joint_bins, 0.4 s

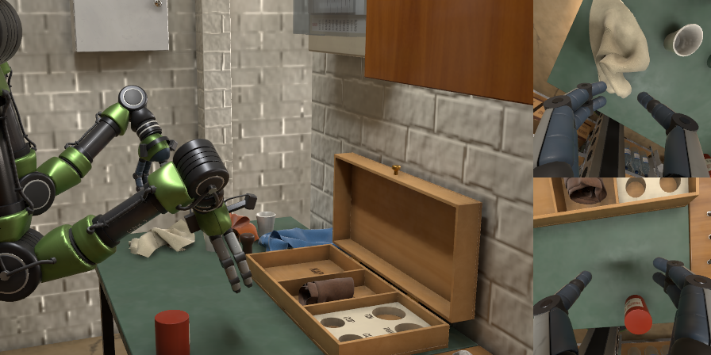R joints 18 -1 124 48 -110 90, 480 -255 134, 32 0 -95, -4 -100 -2, 86, tips 0 -52 145, 12 50 147, -12 51 147. L joints 24 6 121 44 -112 121, 461 308 147, 0 -1 -100, 53 -85 1, 43, tips 0 30 146, 12 -29 146, -12 -29 147. Torso joints 622. Base. Camera 109 -1396 586, 35 91 -23, 93 -36 0

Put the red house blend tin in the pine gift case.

159 86 157 134 121 95 174 128 128 128 128 128 128 128 128 128 128 128 128 128 128 128 86 128 128 128 128 128 128 128 128 128 128 128 128 128
